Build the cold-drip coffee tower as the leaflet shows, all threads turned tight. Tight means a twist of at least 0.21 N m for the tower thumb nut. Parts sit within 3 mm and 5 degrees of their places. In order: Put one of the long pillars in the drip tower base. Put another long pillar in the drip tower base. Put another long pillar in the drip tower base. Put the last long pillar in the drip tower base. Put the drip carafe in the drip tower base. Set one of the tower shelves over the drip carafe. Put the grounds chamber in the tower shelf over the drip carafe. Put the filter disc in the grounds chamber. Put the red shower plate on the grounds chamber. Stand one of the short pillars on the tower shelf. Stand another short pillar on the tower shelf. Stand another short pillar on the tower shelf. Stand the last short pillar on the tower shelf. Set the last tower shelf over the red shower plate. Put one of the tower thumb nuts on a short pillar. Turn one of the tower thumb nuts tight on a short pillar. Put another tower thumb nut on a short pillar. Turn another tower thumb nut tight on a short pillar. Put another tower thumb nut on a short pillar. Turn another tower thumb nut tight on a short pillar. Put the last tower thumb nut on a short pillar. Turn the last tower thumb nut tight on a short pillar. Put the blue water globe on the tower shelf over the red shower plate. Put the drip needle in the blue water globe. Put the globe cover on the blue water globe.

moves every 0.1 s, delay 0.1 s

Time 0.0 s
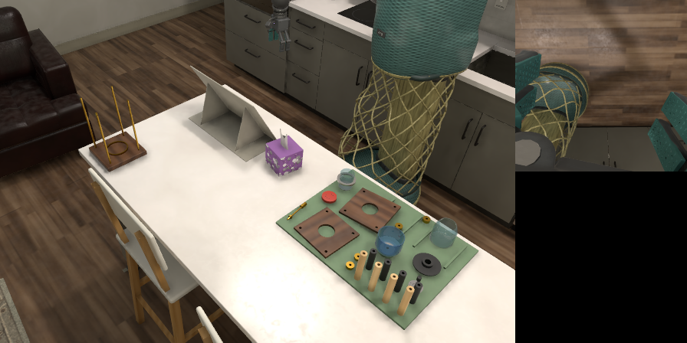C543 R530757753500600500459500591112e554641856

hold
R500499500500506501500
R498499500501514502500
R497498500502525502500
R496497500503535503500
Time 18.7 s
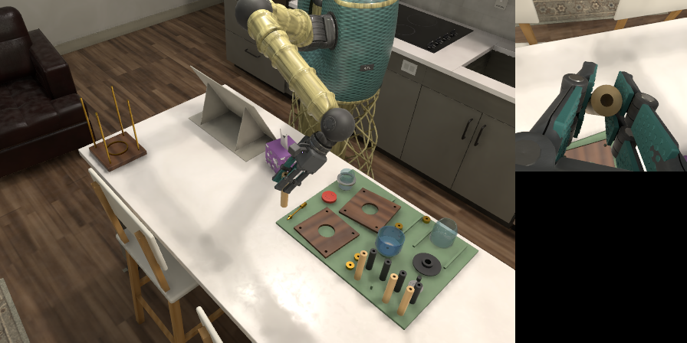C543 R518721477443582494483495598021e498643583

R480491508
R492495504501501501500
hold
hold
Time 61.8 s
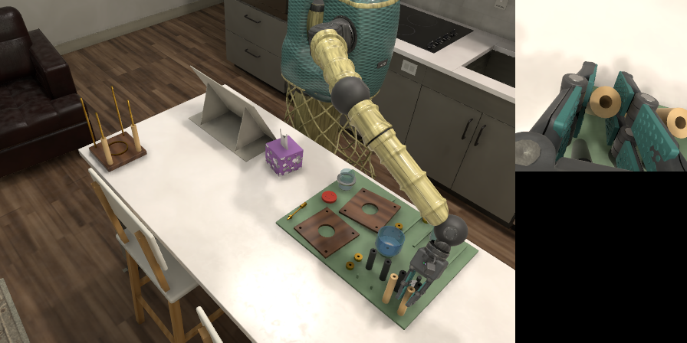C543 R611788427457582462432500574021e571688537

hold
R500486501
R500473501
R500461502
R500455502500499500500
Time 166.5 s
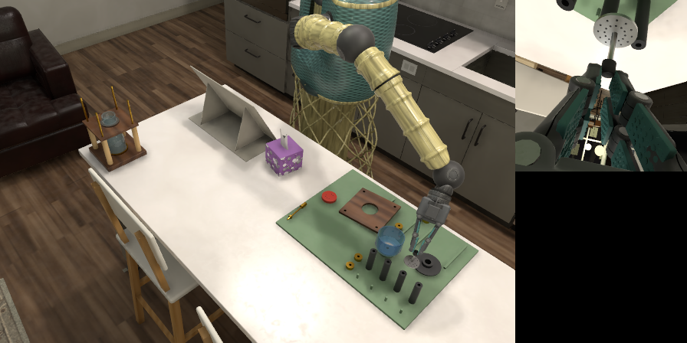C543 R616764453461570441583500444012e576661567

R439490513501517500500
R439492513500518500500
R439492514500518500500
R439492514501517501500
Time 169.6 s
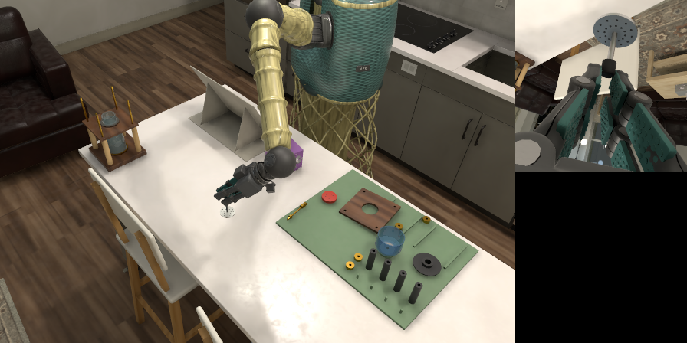C543 R478743484431571516478500402012e506646581

hold
hold
B500500497
B500500488
B500500476
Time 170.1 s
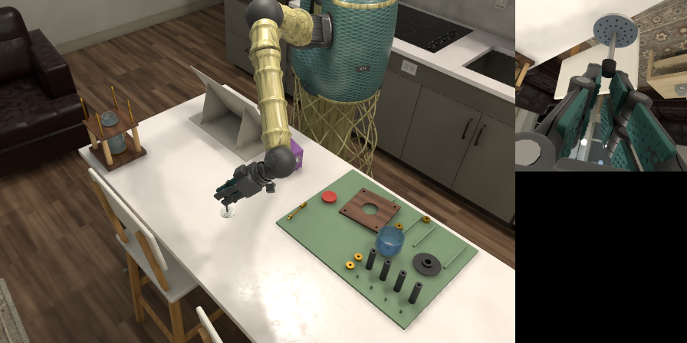C543 R477743484431571516478500402012e506646581

R498499502 B500500463
R497499503 B500500452
B500500443
R499499501 B500500435
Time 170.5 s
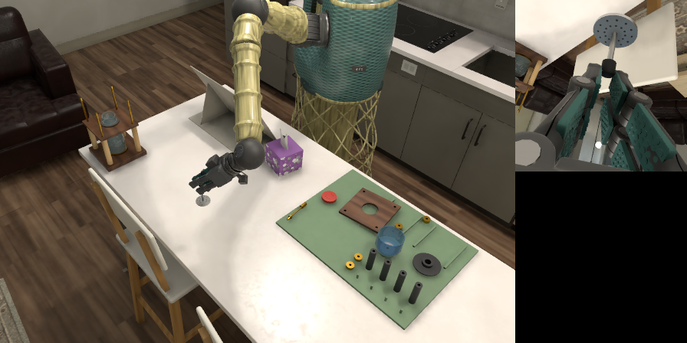C543 R453743499433571523468500405012e493645593

R500499501 B500500429
R500499502 B500500426
B500500426
B500500428
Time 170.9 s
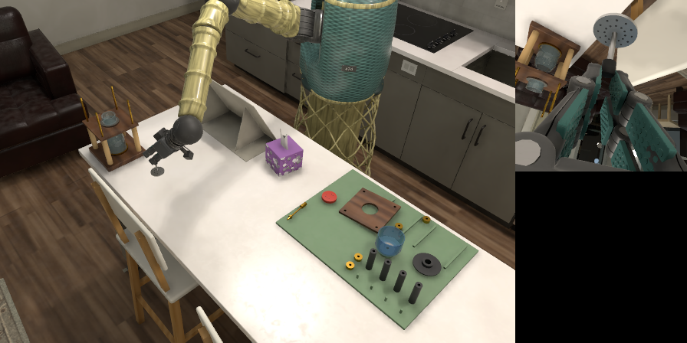C543 R411743536440571537448500414012e469645619

B500500432
B500500438
R502499499 B500500446
B500500456
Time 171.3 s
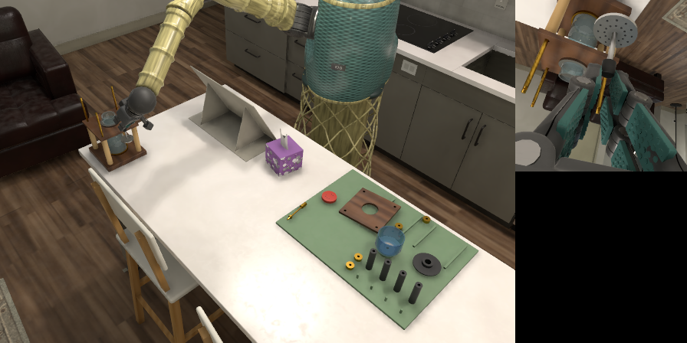C543 R378743580449571548432500427012e453645650

R502499498 B500500467
B500500480
R503499498
R503499497
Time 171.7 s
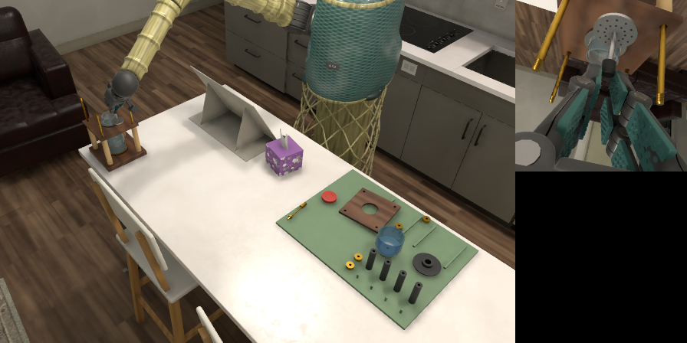C543 R366743604454571553424500435012e447646665

hold
hold
hold
R495500507
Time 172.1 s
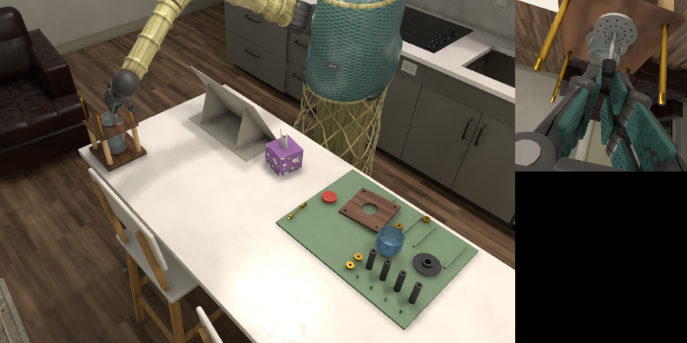C543 R366743604454571554424500435012e447646665

R490501513
R483502521
R478502526499500501500
R478502526
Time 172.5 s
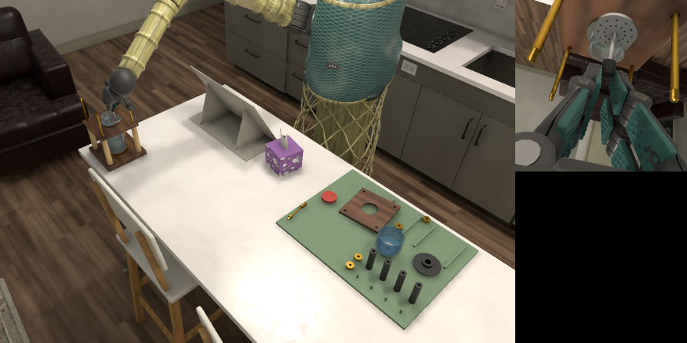C543 R362744609454571554424500435012e445646669

R482502522500501501500
R489503514
R494504507500500501500
R498503504
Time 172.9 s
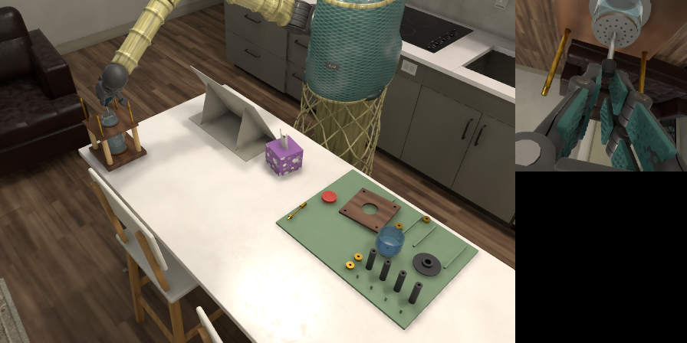C543 R353745619454571553424499435012e442647675

hold
hold
hold
R501501499
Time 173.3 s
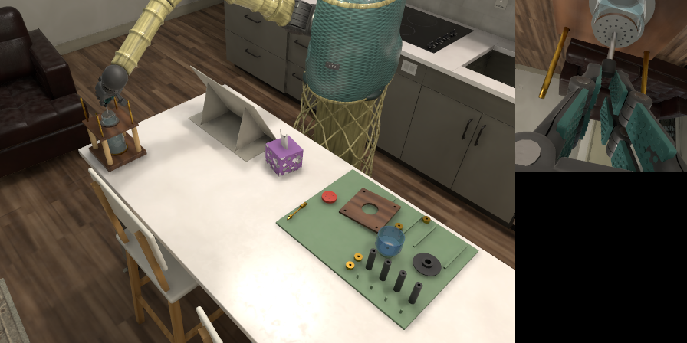C543 R352746620453571553424498435012e441647675

R501503499
R502504498
R502504498
hold
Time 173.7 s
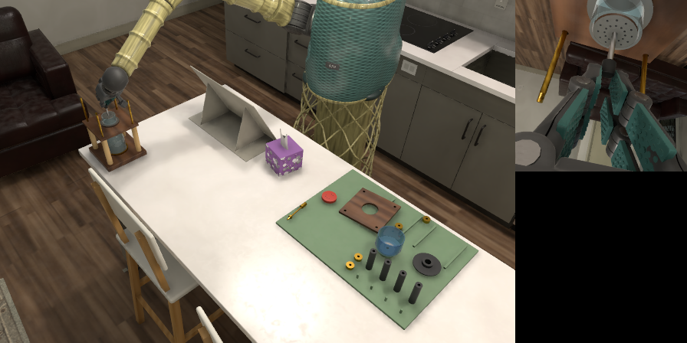C543 R353748619453571553424498435012e441648675

hold
hold
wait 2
R500499502
hold
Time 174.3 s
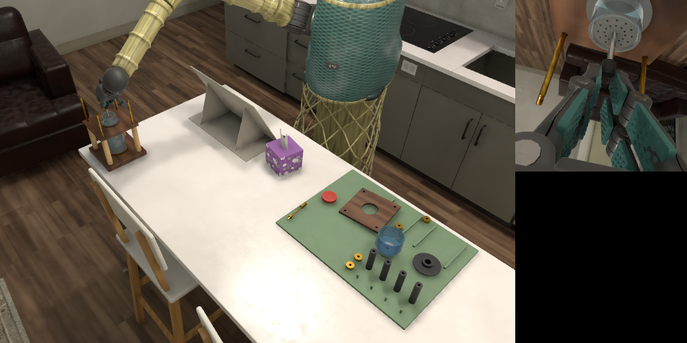C543 R353748619453571553424498435012e441648674

hold
hold
R501508499
R501517500
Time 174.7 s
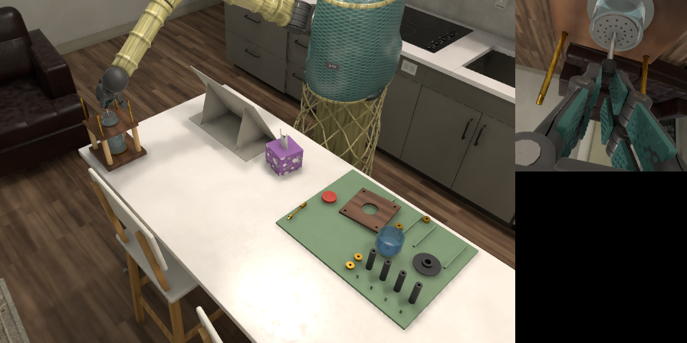C543 R352749620453571553424498435012e441648675

R501523500
R500524500
R501520501
R501512501
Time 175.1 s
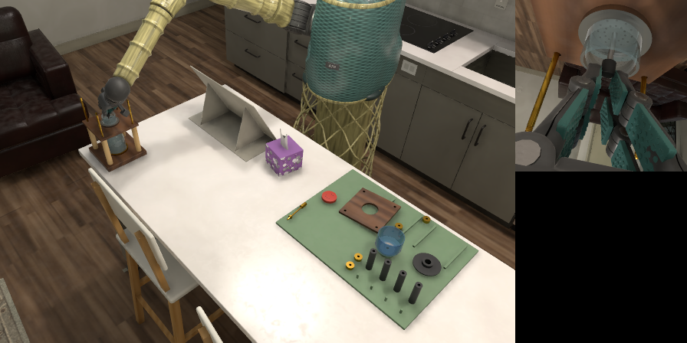C543 R352759620453570553424499435012e439653672

R502505499
hold
hold
hold
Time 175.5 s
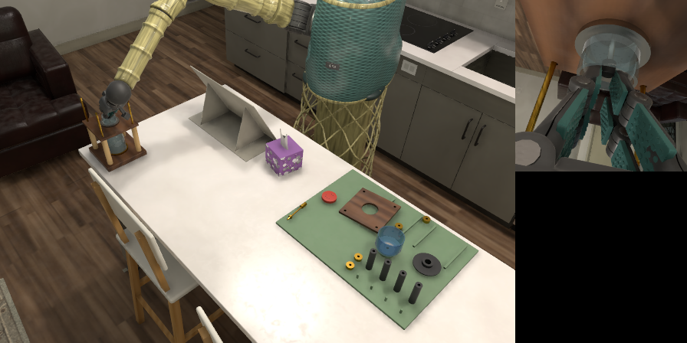C543 R353762619453571553424498435012e439655671

R501499501500500500510
R501499500500500500505
hold
R501499500
R501493500
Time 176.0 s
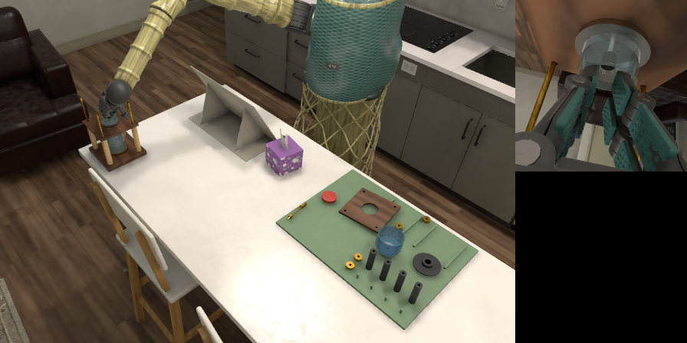C543 R353761619453571553424498435017e439655671

R501481500
R506468499500499500540
R514457496499498499540
R523451493498497498540
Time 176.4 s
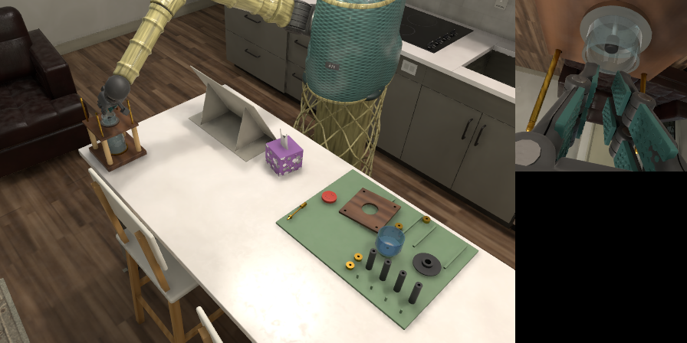C543 R353754619453571553424498435019e440650674

R531452490497496497538
R539466488497495496500
R546488486496494495500
R546513485497494496500
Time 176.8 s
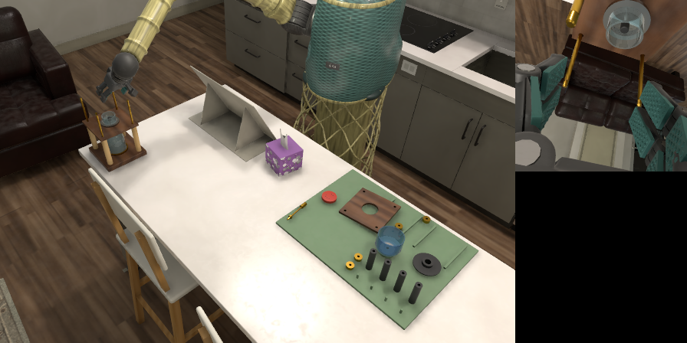C543 R366735615452575546429498430076e445636682

R539534487498496497500e503500492
R531545489498497497500e500508486
R525544491498498497500e497512487
R519535494499498498500
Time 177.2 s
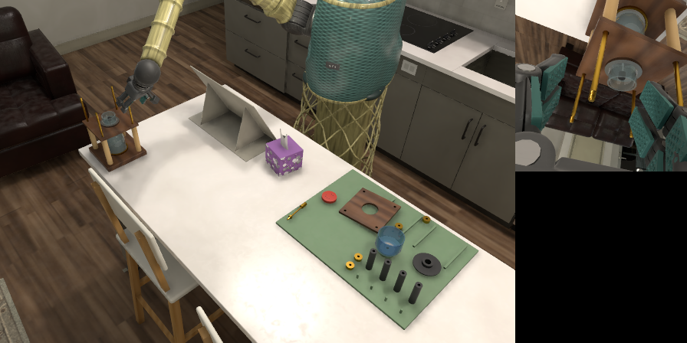C543 R383747609453579540434498425076e447634681

R515523495
R510513496499499499500
hold
hold
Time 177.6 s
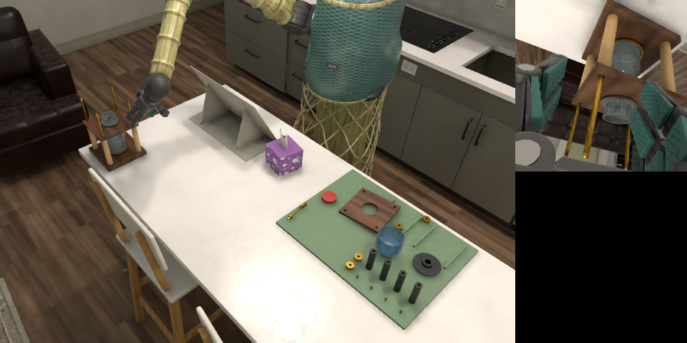C543 R390758607453580538436499423076e446638676

hold
hold
B500500501
B500500511
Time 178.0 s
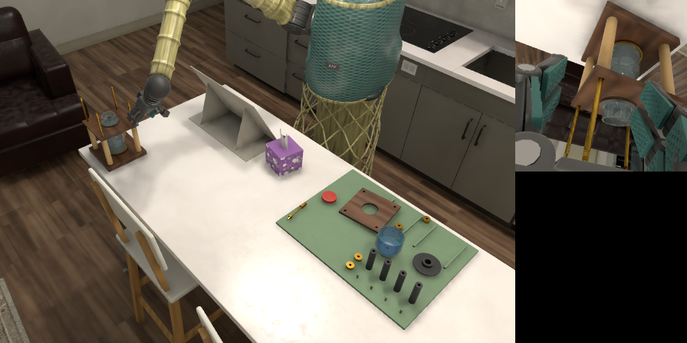C543 R390759607454580537436499423076e446638677

B500500528
R502500497 B500500542
R503500496 B500500545
B500500537
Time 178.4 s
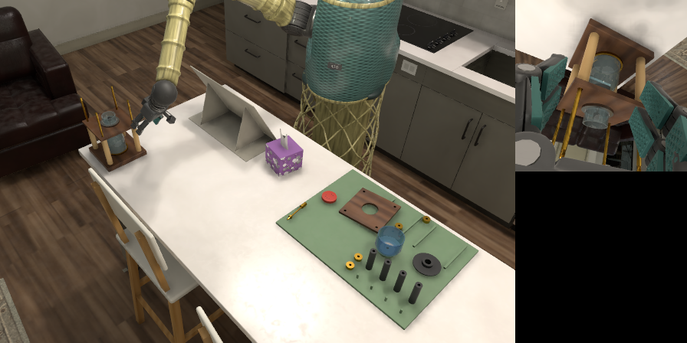C543 R398759591451581534442499419076e449638665

B500500521
hold
R497500504
hold
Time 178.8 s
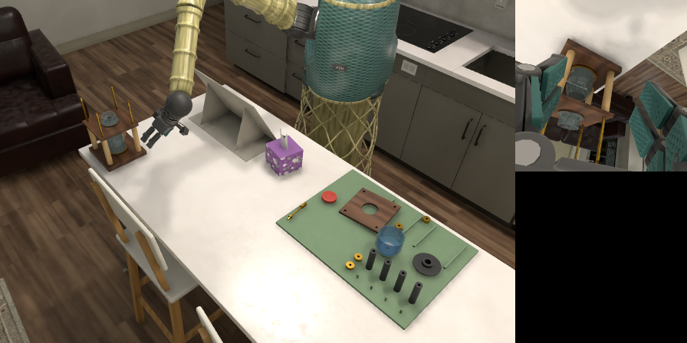C543 R408758576449580530448499415076e453638653

hold
hold
hold
hold
